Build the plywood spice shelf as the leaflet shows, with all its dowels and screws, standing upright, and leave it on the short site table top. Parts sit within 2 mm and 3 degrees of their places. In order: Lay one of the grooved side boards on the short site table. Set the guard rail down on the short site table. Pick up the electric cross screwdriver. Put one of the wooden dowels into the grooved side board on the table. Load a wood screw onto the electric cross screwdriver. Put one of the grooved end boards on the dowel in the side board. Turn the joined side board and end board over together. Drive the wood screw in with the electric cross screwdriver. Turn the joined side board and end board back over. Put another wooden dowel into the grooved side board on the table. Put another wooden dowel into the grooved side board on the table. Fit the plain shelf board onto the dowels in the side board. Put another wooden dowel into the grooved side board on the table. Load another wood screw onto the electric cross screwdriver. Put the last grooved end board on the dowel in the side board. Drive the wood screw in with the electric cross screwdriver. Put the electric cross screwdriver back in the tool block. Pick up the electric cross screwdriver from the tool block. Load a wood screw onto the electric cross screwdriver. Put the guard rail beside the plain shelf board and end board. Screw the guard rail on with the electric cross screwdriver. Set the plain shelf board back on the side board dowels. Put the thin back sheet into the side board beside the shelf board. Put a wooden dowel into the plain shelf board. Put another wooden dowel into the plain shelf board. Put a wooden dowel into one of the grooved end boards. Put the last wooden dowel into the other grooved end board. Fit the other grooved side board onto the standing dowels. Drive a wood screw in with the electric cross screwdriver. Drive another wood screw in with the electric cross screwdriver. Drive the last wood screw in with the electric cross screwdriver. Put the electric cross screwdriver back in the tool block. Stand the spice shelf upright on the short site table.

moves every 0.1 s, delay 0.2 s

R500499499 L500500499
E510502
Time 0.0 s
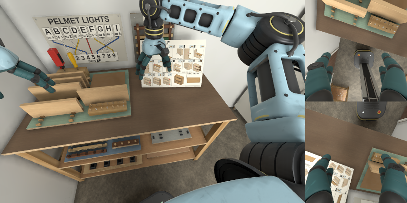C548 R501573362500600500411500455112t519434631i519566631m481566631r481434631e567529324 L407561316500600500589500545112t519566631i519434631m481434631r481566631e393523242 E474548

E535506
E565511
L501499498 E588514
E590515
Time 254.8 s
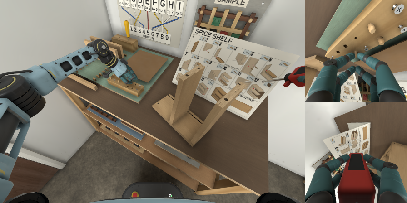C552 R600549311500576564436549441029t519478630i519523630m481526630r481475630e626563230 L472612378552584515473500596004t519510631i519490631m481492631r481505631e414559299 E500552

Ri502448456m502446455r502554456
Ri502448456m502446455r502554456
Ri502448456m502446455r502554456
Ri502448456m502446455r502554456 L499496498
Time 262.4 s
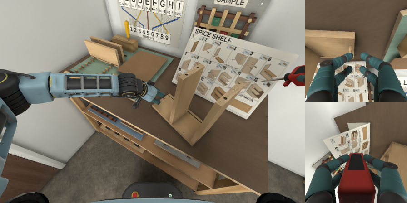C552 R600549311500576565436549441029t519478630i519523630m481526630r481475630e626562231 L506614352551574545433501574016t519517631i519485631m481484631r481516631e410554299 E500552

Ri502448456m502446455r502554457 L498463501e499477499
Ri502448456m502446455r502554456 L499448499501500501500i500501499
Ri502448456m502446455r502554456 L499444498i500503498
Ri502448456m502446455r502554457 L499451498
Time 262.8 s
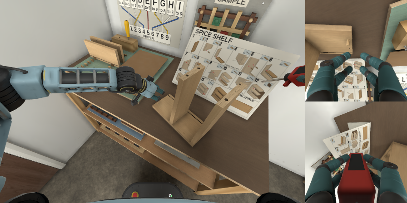C552 R600549311500577564436549441029t519478630i519523630m481526630r481475630e627562230 L505607352549575545433499574021t519517631i519480633m481484631r481516631e410549297 E500552

Ri502448456m502446455r502554457 L499463499
Ri502448456m502446455r502554457 L499478499i500501499
Ri502448456m502446455r502554457
Ri502448456m502446455r502554456
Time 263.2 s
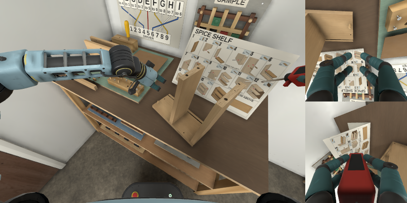C552 R600549311500576564436549441029t519478630i519523630m481526630r481475630e626563230 L505591352549575545433499575018t519517631i519483632m481484631r481516631e408542296 E500552

Ri502448456m502446455r502554456
Ri502448456m502446455r502554457
Ri502448456m502446455r502554457
Ri502448456m502446455r502554457
Ri502448456m502446455r502554457 L499500500
Ri502448456m502446455r502554457
Ri502448456m502446455r502554457
Ri502448456m502446455r502554457
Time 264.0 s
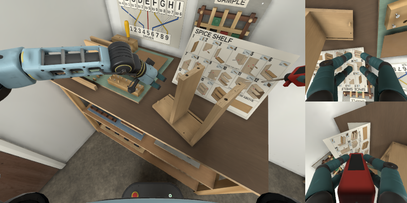C552 R600549311500576564436549441029t519478630i519523630m481526630r481475630e626563230 L505590351549575545433499575018t519517631i519483631m481484631r481516631e408541296 E500552

Ri502448456m502446455r502554457
Ri502448456m502446455r502554457
Ri502448456m502446455r502554457
R499486498i502448456m502446455r502554457
R499470498i502448456m502446455r502554457
R498455499i502448456m502446455r502554457
R498450499i502448456m502446455r502554457 L499500499
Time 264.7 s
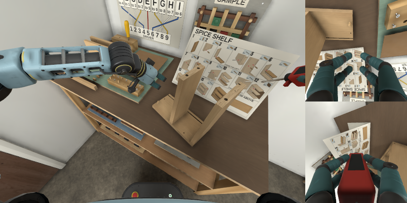C552 R600549311500576564436549441029t519478630i519523630m481526630r481475630e627562231 L505590352549575545433499575018t519517631i519483631m481484631r481516631e408541296 E500552

R498460499i502448456m502446455r502554457
R498477498i502448456m502446455r502554457
Ri502448456m502446455r502554457
Ri502448456m502446455r502554457
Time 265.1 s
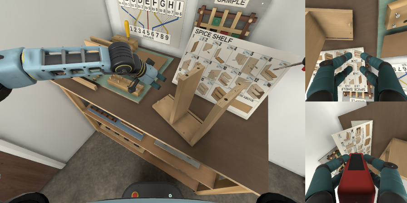C552 R600533311499577564436549441029t519478630i519523630m481526630r481475630e628551237 L505590352549575545433499575018t519517631i519483631m481484631r481516631e408541296 E500552

R499498499i502448456m502446455r502554457
Ri502448456m502446455r502554457
Ri502448456m502446455r502554457 B501503498
Ri502448456m502446455r502554457 B504510493
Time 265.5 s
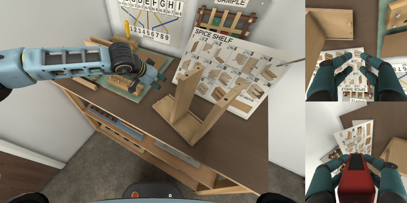C552 R600531311499576564436549441029t519478630i519523630m481526630r481475630e628550238 L505590352549575545433499575018t519517631i519483631m481484631r481516631e408541296 E500552

Ri502448456m502446455r502554457 B508520485
Ri502448456m502446455r502554457 B513529478
Ri502448456m502446455r502554457 B517538472
Ri502448456m502446455r502554457 B520545467
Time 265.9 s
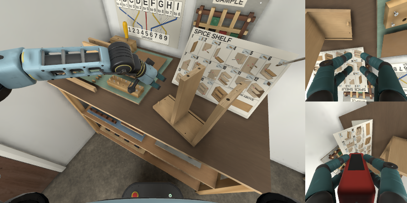C552 R600532311499576565436549441029t519478630i519523630m481526630r481475630e628549239 L505590352549575545433498575018t519517631i519483631m481484631r481516631e408541295 E500552

Ri502448456m502446455r502554457 B523552462
Ri502448456m502446455r502554457 B525557458
Ri502448456m502446455r502554457 B527561455
Ri502448456m502446455r502554457 B529563453
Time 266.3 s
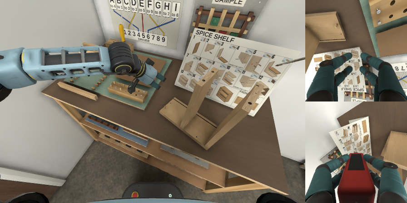C552 R600531311499576564436549441029t519478630i519523630m481526630r481475630e630549239 L505590352549575545433499575018t519517631i519483631m481484631r481516631e410541294 E500552

Ri502448456m502446455r502554457 B529564452
Ri502448456m502446455r502554457 B529563452
Ri502448456m502446455r502554457 B528561454
Ri502448456m502446455r502554457 B527558456
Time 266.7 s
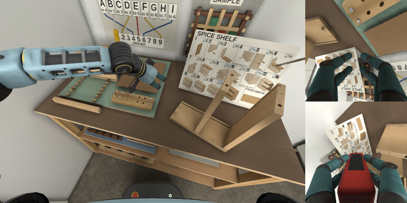C552 R600531311500576564436549441029t519478630i519523630m481526630r481475630e631550239 L505590352549575545433499575018t519517631i519483631m481484631r481516631e411541293 E500552

Ri502448456m502446455r502554457 B524554460
Ri502448456m502446455r502554457 B521548465
Ri502448456m502446455r502554457 B517540470
Ri502448456m502446455r502554457 B514532476
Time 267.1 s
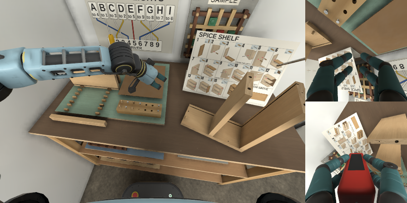C552 R600531311500576564436549441029t519478630i519523630m481526630r481475630e628550238 L506590352549575545434499575018t519517631i519483631m481484631r481516631e409541296 E500552

Ri502448456m502446455r502554457 B510524482
Ri502448457m502446456r502554457 B506514489
Ri502448457m502446456r502554457
Ri502448456m502446455r502554457
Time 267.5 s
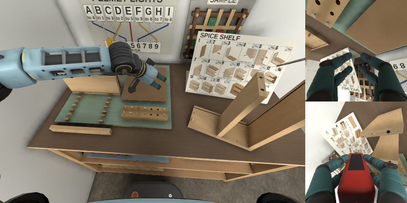C552 R600531311500576564436549441029t519478630i519523630m481526630r481475630e629550238 L506590352549575545434499575018t519517631i519483631m481484631r481516631e409541296 E500552

Ri502448456m502446455r502554457
Ri502448456m502446455r502554457
Ri502448457m502446456r502554457
Ri502448457m502446456r502554457
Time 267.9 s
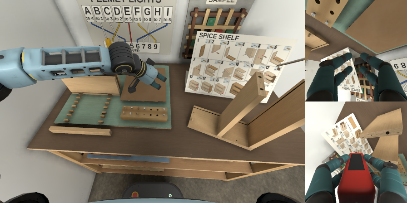C552 R600531311499576565436549441029t519478630i519523630m481526630r481475630e627550238 L505590352549575545433498575018t519517631i519483631m481484631r481516631e408541296 E500552

Ri502448456m502446455r502554457
Ri502448456m502446455r502554457
Ri502448456m502446455r502554457
Ri502448457m502446456r502554457
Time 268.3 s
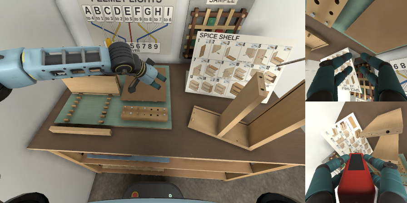C552 R600531311500576564436549441029t519478630i519523630m481526630r481475630e628550238 L505590352549575545433499575018t519517631i519483631m481484631r481516631e409541296 E500552

Ri502448457m502446456r502554457
Ri502448456m502446455r502554456
Ri502448456m502446455r502554457 Lt500502500i500497500m500497500r500503500
Ri502448456m502446455r502554457 L491499500499502502500t500508500i500492500m500491500r500509500
Ri502448457m502446456r502554457 L480498502498505505500i500492500
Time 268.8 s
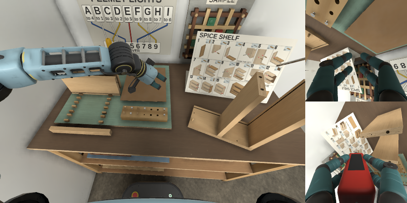C552 R600531311500576564436549441029t519478630i519523630m481526630r481475630e628550238 L505590352549575545433499575018t519517631i519483631m481484631r481516631e408541296 E500552

Ri502448457m502446456r502554457 L464496505497509508500r500506500
Ri502448456m502446455r502554456 L450495507496513512500
Ri502448456m502446455r502554457 L440495508495515514500
Ri502448456m502446455r502554457 L436495509494516515500
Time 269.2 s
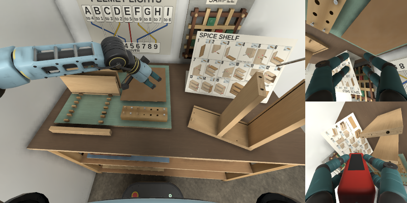C552 R600531311499576564436549441029t519478630i519523630m481526630r481475630e628550238 L498589353547579540439496579033t519525631i519476631m481476631r481524631e405541294 E500552

Ri502448457m502446456r502554457 L436494510494517516500
Ri502448457m502446456r502554457 L435494510494517516500
Ri502448456m502446455r502554456 L435495509494517516500
Ri502448456m502446455r502554457 L435495509494517516500
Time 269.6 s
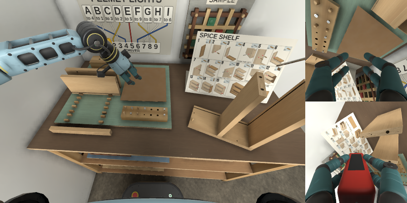C552 R600531311500576565436549441029t519478630i519523630m481526630r481475630e628550238 L479588356540587528453493588034t519525631i519475631m481475631r481525631e399541290 E500552

Ri502448457m502446456r502554457 L435495509494517517500e502492500
Ri502448457m502446456r502554457 L435495509494517517500
Ri502448456m502446455r502554456 L435495509494516517500
Ri502448456m502446455r502554456 L436495509494516517500
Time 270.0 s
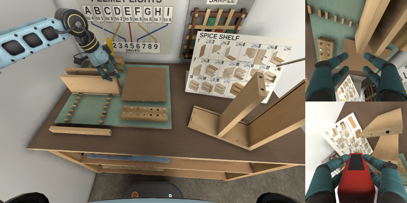C552 R600531311500576564436549441029t519478630i519523630m481526630r481475630e628550238 L454586359525596513477493597034t519525631i519475631m481475631r481525631e397540288 E500552

Ri502448457m502446456r502554457 L438497509494516517500
Ri502448457m502446456r502554457 L441501508495515516500
Ri502448457m502446456r502554457 L456507506496511512500
Ri502448456m502446455r502554456 L475513503
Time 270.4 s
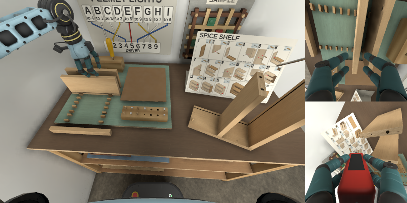C552 R600531311500576565436549441029t519478630i519523630m481526630r481475630e628550238 L432585362509600503497497600034t519525631i519475631m481475631r481525631e399538289 E500552

Ri502448456m502446455r502554456 L490512500499502504500
Ri502448457m502446456r502554457 L497508499
Ri502448457m502446456r502554457
Ri502448457m502446456r502554457
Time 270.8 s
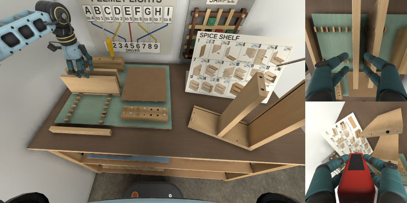C552 R600531311500576564436549441029t519478630i519523630m481526630r481475630e628550238 L423588363501600500505500600034t519525631i519475631m481475631r481525631e400538290 E500552

Ri502448456m502446455r502554456
Ri502448456m502446455r502554456
Ri502448457m502446456r502554457 L499507499
Ri502448457m502446456r502554457 L500517498501500500500
Ri502448457m502446456r502554457 L499525498
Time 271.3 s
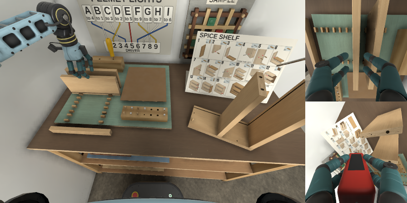C552 R600531311500576564436549441029t519478630i519523630m481526630r481475630e628550238 L423589364500600500505500600034t519525631i519475631m481475631r481525631e400539290 E500552

Ri502448456m502446455r502554456 L499528498
Ri502448456m502446455r502554456 L499522499
Ri502448457m502446456r502554457
Ri502448457m502446456r502554457
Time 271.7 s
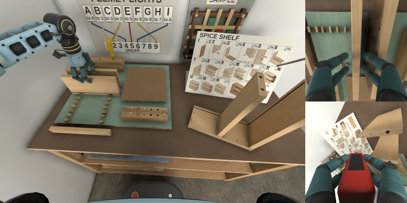C552 R600531311500576564436549441029t519478630i519523630m481526630r481475630e628550238 L423598363500600500505500600034t519525631i519475631m481475631r481525631e399541290 E500552

Ri502448457m502446456r502554457 Lt500497500i500502500m500502500r500498500
Ri502448456m502446455r502554456 Lt500495500i500505500m500504500r500495500
Ri502448456m502446455r502554456 Lt500495500
Ri502448457m502446456r502554457 Lt500495500i500505500m500504500r500495500
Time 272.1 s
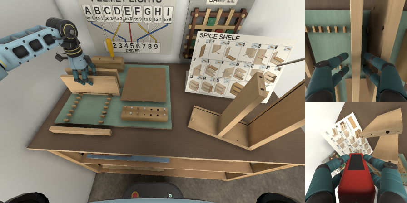C552 R600531311500576564436549441029t519478630i519523630m481526630r481475630e628550238 L423600363500600500505500600033t519525631i519475631m481475631r481525631e399543290 E500552

Ri502448457m502446456r502554457 Lt500495500i500505500m500504500r500495500
Ri502448457m502446456r502554457 Lt500495500i500505500m500504500r500495500
Ri502448456m502446455r502554456 Lt500495500i500505500m500504500r500495500
Ri502448456m502446455r502554456 Lt500495500i500505500m500504500r500495500
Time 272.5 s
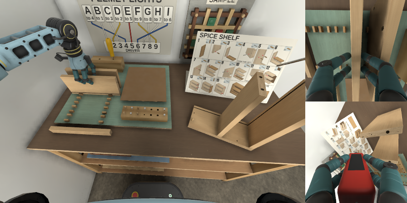C552 R600531311500576564436549441029t519478630i519523630m481526630r481475630e628550238 L423600363500600500505500600021t519518631i519481631m481480631r481519631e399543290 E500552

Ri502448457m502446456r502554457 Lt500499500i500501500m500504500r500495500
Ri502448457m502446456r502554457 Lm500504501r500499500
Ri502448457m502446456r502554457 Lt500487494i500519492m500516493r500483492
Ri502448456m502446455r502554456 Lt500472484i500540474m500537476r500462474
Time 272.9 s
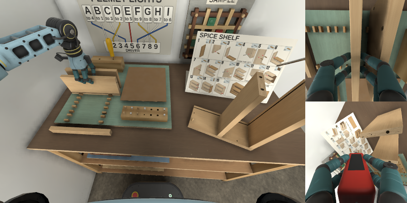C552 R600531311500576564436549441029t519478630i519523630m481526630r481475630e628550238 L423599364500600500505500600015t519515632i519483632m481483631r481515631e399543290 E500552

Ri502448456m502446455r502554456 Lt500462472i500550453m500549454r500450452
Ri502448457m502446456r502554457 Lt500462471i500550450m500549452r500451450
Ri502448457m502446456r502554457
Ri502448457m502446456r502554457 Lt500463472r500452451
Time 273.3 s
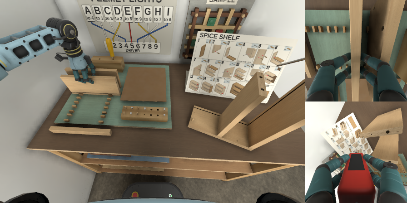C552 R600531311500576564436549441029t519478630i519523630m481526630r481475630e628550238 L423600363500600500505500600011t519512630i519486631m481486631r481512630e399543290 E500552

Ri502448456m502446455r502554456
Ri502448456m502446455r502554456
Ri502448457m502446456r502554457
Ri502448457m502446456r502554457
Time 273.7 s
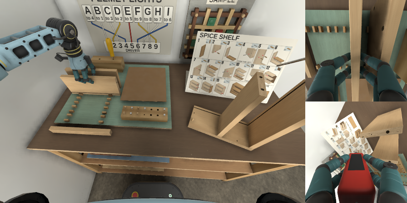C552 R600531311500576564436549441029t519478630i519523630m481526630r481475630e628550238 L423600363500600500505500600010t519512630i519486631m481486631r481512630e399543290 E500552

Ri502448457m502446456r502554457
Ri502448456m502446455r502554456
Ri502448456m502446455r502554456
Ri502448457m502446456r502554457
